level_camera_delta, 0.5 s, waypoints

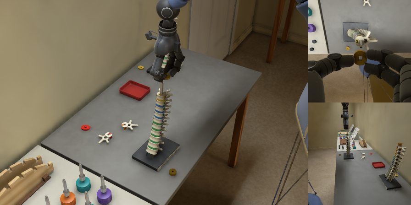R 44 802 1159, -1 100 0, 60 1 80, 19, tips 0 -21 159, 15 21 160, -15 20 159. Base. Camera 1183, 0 62 78, 100 0 0

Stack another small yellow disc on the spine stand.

R490504508498501500485t500506496i500494497m500496498 B500500500
